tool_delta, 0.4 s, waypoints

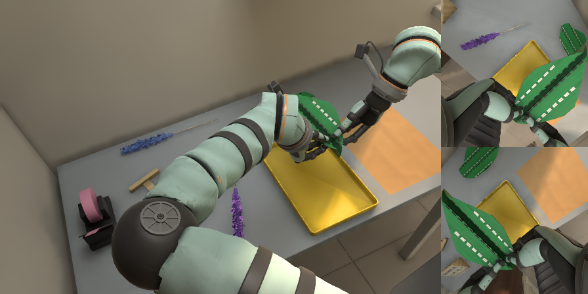R 193 569 477, -82 36 -44, 32 93 17, 0, tips 13 35 104, 18 42 105, 2 43 104. L 162 569 463, 82 36 44, 32 -93 17, 0, tips 13 -34 103, 18 -41 105, 5 -42 105. Base. Camera 1569, -6 77 63, 100 8 0

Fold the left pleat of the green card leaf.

R500500503519500500500t505530483i497480489m502490494 L500500503480500500501t504473485i497520489m499511494 B500500500
